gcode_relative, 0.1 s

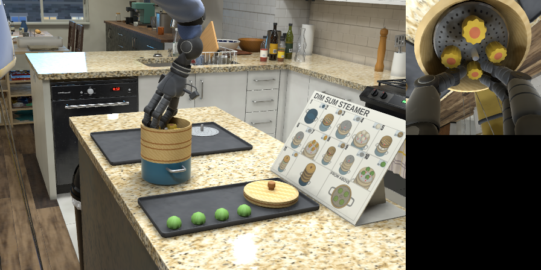R 638 -248 166, -36 8 -93, -59 -79 16, 27, tips 0 -25 177, 15 24 178, -15 24 178. Base. Camera 501 -1705 583, 18 94 -29, 98 -18 3

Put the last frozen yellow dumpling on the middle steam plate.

G91 G1 X0.0 Y0.0 Z0.0 A0.0 B0.0 C0.0 S29.3
